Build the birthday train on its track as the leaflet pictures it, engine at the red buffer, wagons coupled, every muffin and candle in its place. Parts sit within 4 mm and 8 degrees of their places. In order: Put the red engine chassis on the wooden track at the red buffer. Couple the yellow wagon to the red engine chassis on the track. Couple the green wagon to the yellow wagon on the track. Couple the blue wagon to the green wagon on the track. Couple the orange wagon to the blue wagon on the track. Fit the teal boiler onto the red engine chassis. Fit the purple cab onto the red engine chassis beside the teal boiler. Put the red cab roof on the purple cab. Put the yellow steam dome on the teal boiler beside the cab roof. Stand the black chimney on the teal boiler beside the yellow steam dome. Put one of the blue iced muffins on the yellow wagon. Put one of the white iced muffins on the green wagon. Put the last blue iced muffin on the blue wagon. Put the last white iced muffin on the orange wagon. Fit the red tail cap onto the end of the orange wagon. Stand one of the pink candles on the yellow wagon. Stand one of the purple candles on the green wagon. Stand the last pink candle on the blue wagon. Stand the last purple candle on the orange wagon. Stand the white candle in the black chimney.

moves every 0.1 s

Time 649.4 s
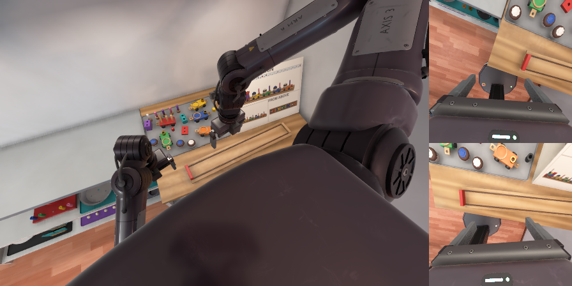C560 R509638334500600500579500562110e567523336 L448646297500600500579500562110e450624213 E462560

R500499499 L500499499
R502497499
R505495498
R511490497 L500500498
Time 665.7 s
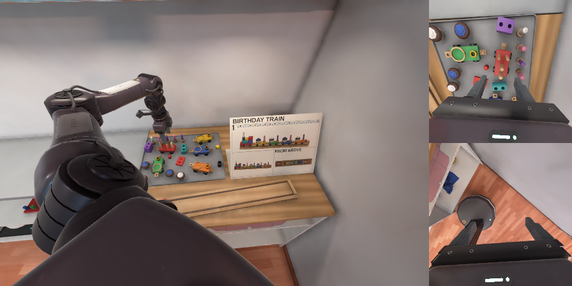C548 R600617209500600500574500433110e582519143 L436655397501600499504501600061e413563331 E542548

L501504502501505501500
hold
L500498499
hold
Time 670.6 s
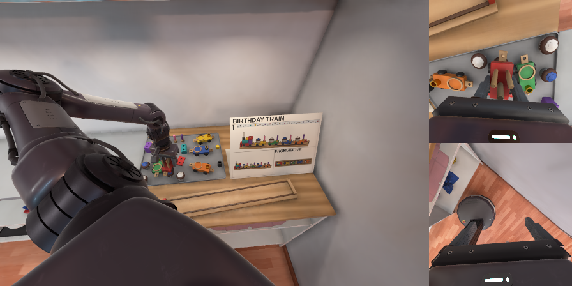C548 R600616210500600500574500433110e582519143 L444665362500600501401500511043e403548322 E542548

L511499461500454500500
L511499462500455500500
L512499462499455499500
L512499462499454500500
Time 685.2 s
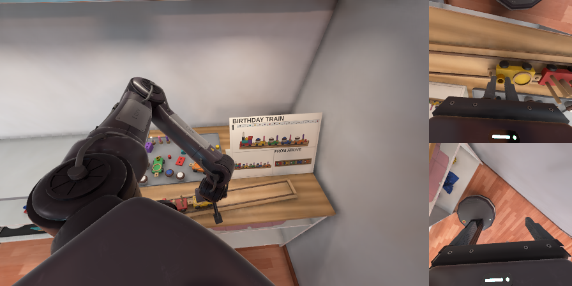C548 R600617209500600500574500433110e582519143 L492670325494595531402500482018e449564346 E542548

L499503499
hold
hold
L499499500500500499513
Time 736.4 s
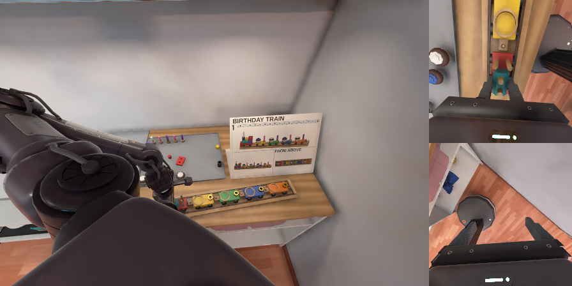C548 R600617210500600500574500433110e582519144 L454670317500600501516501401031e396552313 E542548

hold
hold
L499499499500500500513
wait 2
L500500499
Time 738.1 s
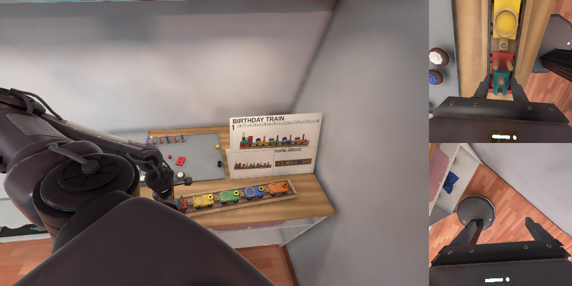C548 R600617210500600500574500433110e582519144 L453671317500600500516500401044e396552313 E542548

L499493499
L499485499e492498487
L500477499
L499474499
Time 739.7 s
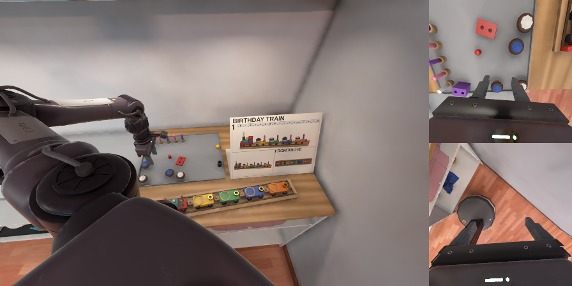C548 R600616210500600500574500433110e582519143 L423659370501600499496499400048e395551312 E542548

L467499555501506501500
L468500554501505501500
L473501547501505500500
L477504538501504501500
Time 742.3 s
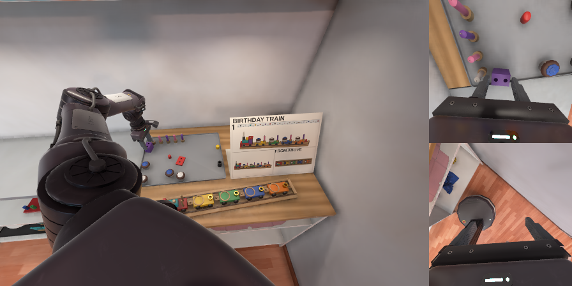C548 R600616209500600500574500433110e582519143 L406671399500600500486500401048e417564334 E542548

L500512499e508505504
L501507499
hold
hold
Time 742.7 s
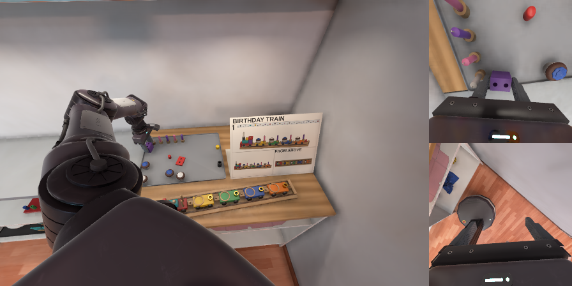C548 R600616209500600500574500433110e582519143 L406676398500600500486500401048e419566335 E542548

hold
L500499499500500500460
L500499499500500500460
L500499499500500500460
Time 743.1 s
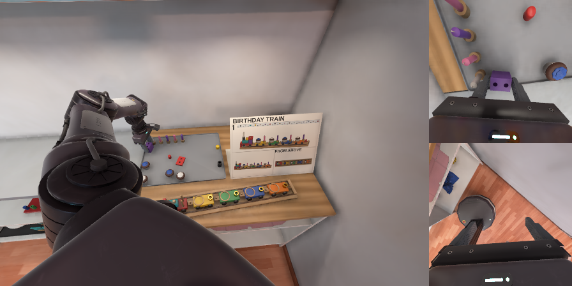C548 R600616209500600500574500433110e582519143 L406676399500600500486500401048e420566335 E542548

hold
L500499498
L500499498500500501460
L500499499500500500490
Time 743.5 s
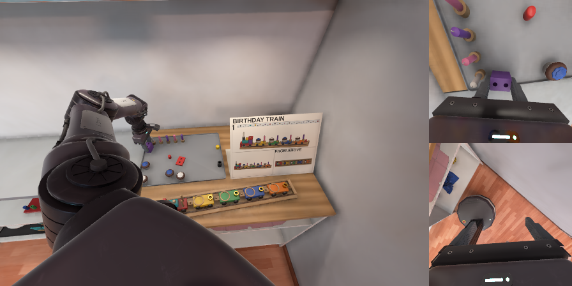C548 R600616209500600500574500433110e582519143 L406676399500600500486500401042e420566335 E542548

L500499499500501500490
L500499499500500500490
hold
hold
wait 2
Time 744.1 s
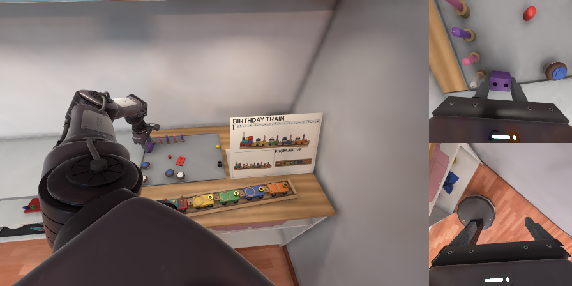C548 R600616209500600500574500433110e582519143 L406676399500600500486500401042e420566335 E542548

L500493498
L500485498
L502471496
L505461492
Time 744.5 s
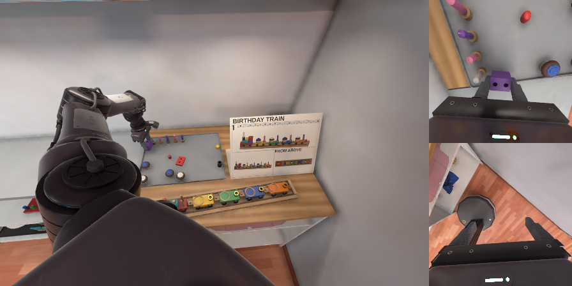C548 R600616209500600500574500433110e582519143 L406669398500600500486500401042e416562333 E542548

L511457483500498500500
L518460472500497500500
L526471462500496500500
L533483454499495500500
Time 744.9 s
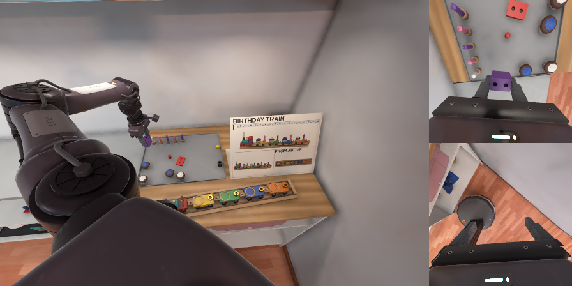C548 R600616209500600500574500433110e582519143 L414653387500600501490501400042e402554320 E542548

L537492450499495500500e478495473
L538498448499494499500e482499475
L538500447499494499500
L538500446500494499500
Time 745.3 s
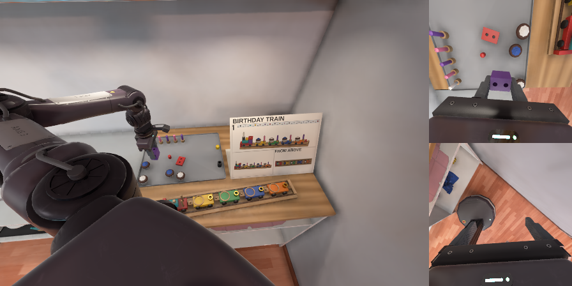C548 R600616210500600500574500433110e582519143 L430651366500600500499500400042e394552309 E542548

L538500446500494500500
L538500447499494500500
L537500447499495499500e499502498
L537500448499495499500e501504502
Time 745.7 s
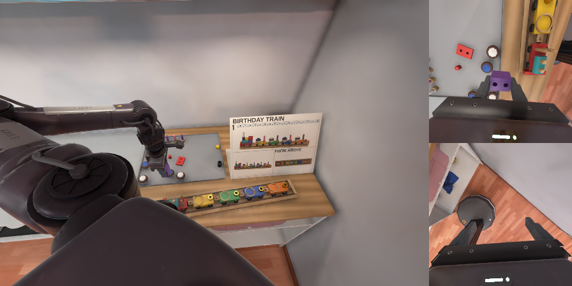C548 R600617210500600500574500433110e582519144 L445651346499600501507501400042e392551305 E542548

L535500451500495499500
L532500454499495500500
L526499462499496500500
L519500472499497500500
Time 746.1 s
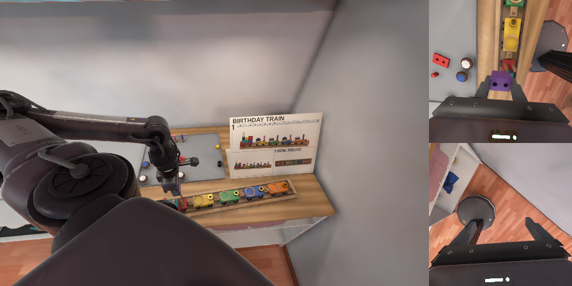C548 R600616210500600500574500433110e582519144 L460651325500600500514500401042e395552312 E542548

L511501484
L505501492500499500500
hold
hold
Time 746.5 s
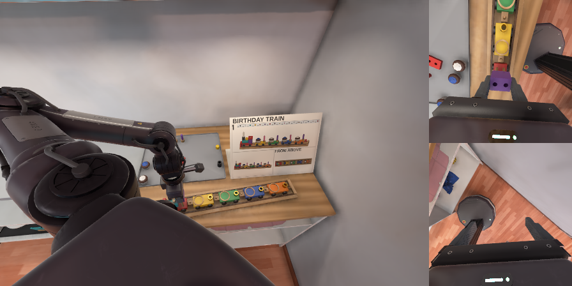C548 R600616210500600500574500433110e582519143 L464652319499600500517500401042e397553315 E542548

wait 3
L499500500
hold
hold
L499500499
hold
hold
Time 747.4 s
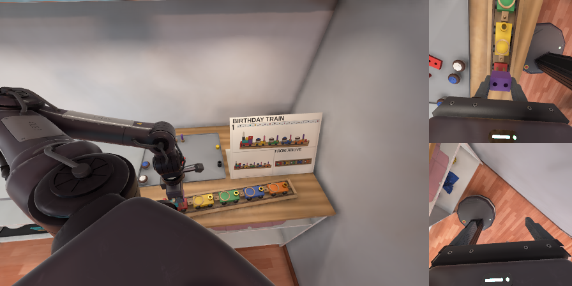C548 R600616210500600500574500433110e582519143 L464652319499600500517500401042e397553315 E542548

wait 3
L500500499
L500503499500500499500
L500505499
L500505500
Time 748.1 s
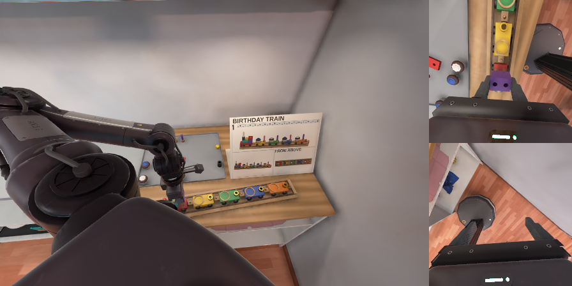C548 R600616210500600500574500433110e582519144 L464654319500600500517500401042e397553315 E542548

L499504500
L499504499
L499505499
L500505499
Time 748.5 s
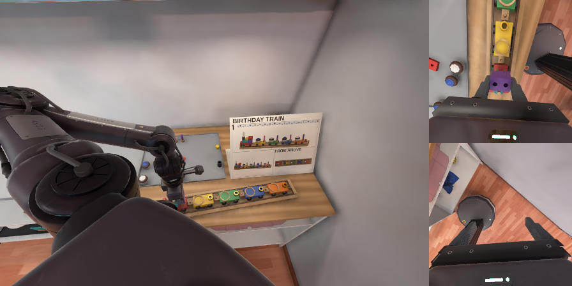C548 R600616210500600500574500433110e582519144 L464656319500600500517500401042e398553316 E542548

L500505499
L499505499
L499505499
L500504499
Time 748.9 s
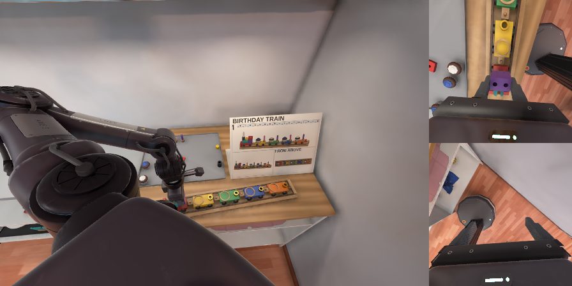C548 R600616210500600500574500433110e582519143 L464658319500600500517500401042e398553317 E542548

L499504499
L499505499
L500505500
L500505500
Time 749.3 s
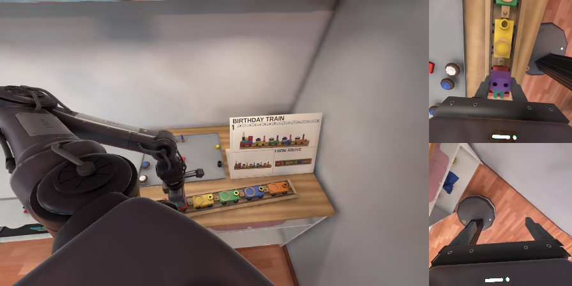C548 R600616210500600500574500433110e582519143 L464661319500600500517500401042e399554318 E542548

L499505499
L499504499
L500504499
L500505499
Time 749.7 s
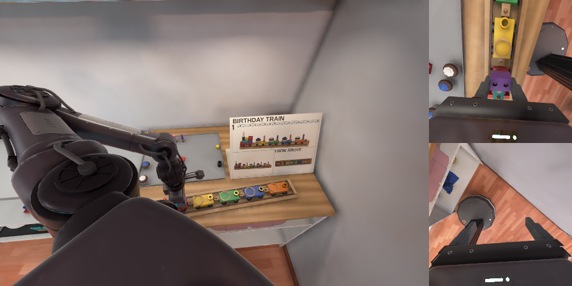C548 R600616210500600500574500433110e582519143 L464663319500600500517500401042e400554319 E542548

L499505499
L499504500
L499504500
L500505499
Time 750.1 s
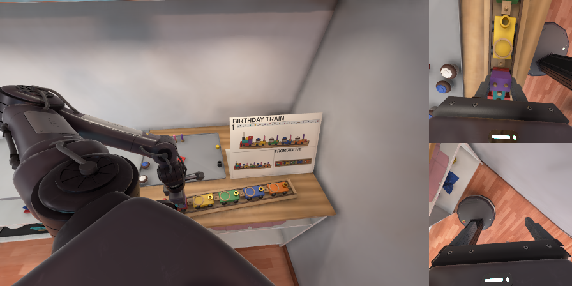C548 R600616210500600500574500433110e582519143 L464665319500600500517500401042e401555320 E542548

L500505499
L499505499
L499503499
L500501500
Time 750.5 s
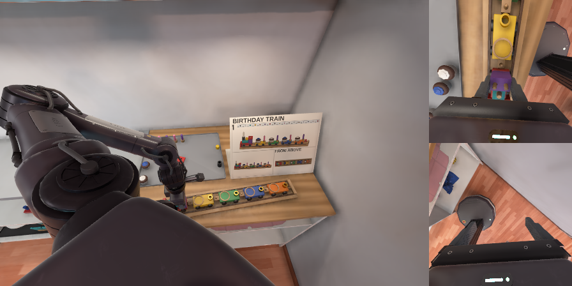C548 R600616210500600500574500433110e582519143 L464667319500600500517500401042e402555321 E542548

hold
hold
L499500499500500500513
hold
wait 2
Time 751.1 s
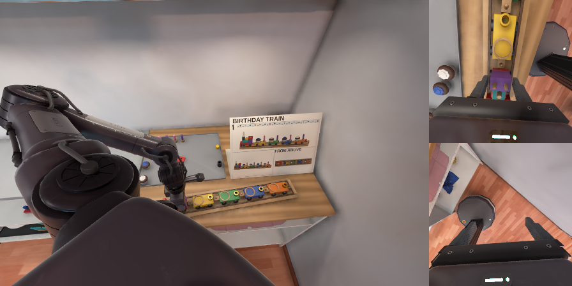C548 R600616210500600500574500433110e582519143 L464667319500600500517500401054e402555321 E542548

hold
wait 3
L500493500
L500485500
L499478499
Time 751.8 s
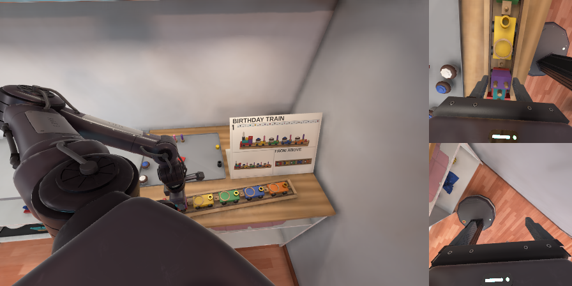C548 R600616210500600500574500433110e582519143 L464664319500600500517500401055e401554320 E542548

L500475499
L499481501
L498491504500501500515e494502493
L497497514500503500500e497504496
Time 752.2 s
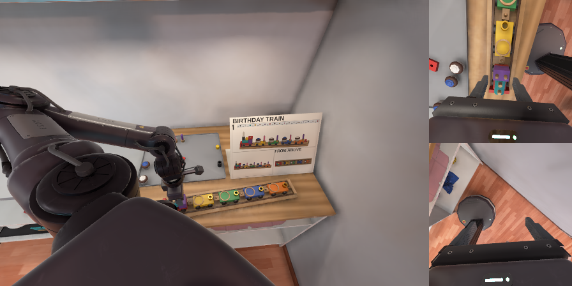C548 R600617210500600500574500433110e582519144 L464656320500600500516500401055e398554316 E542548

L495499526500505500500e501501499
L492500539500508500500
L489501550500510500500
L488503558500511500500
